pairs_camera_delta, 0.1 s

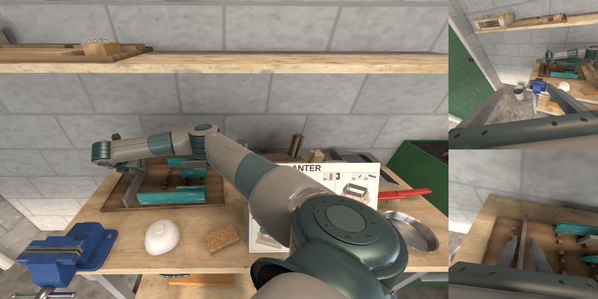R -406 90 810, -3 30 95, 100 -2 4, 34. L -425 163 -71, -35 1 94, 92 -21 34, 128. Base. Head -49 35. Camera 1490, 0 -82 -57

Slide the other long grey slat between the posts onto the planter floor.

R: position x=-1 y=+15 z=+10 rotation rx=+0.1 ry=-0.1 rz=+0.0 | L: position x=+0 y=+0 z=+0 | base forward=+0 left=+0 turn_left=+0.0 | head pan=+0.1 tilt=+0.0
